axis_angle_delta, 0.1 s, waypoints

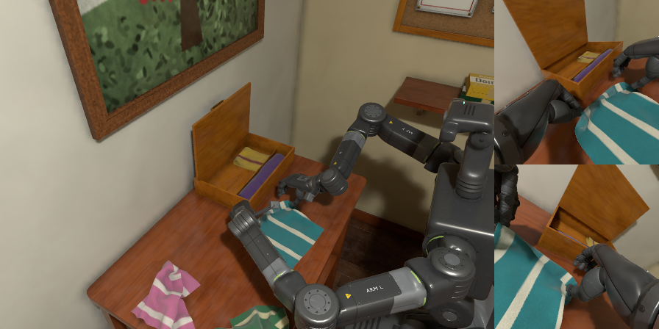R 560 -27 61, 29 -2 -96, 93 -25 29, 42, tips 15 19 124, 21 75 125, 4 75 125, -13 76 122, -28 78 109. L 614 137 76, -13 -44 -89, -80 58 -17, 0, tips 10 -43 125, 19 -47 124, 3 -50 127, -12 -47 122, -28 -49 109. Camera 237 894 982, 37 -69 -62, -88 -47 0

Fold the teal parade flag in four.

right position: 0.2 0.4 0.3; rotation: -0.02 -0.98 0.21 0.5; gripper: 4.2; thumb: 0.0 0.0 0.0; index: 0.0 0.0 0.0; middle: 0.0 0.0 0.0; ring: 0.0 0.1 0.0; little: 0.0 0.0 0.0
left position: 0.0 0.0 -0.1; rotation: -0.56 0.83 -0.01 0.6; gripper: 0.0; thumb: 0.8 -2.4 -1.0; index: 0.1 1.2 -0.6; middle: 0.1 1.0 -0.5; ring: 0.0 0.0 0.0; little: 0.1 0.0 0.0
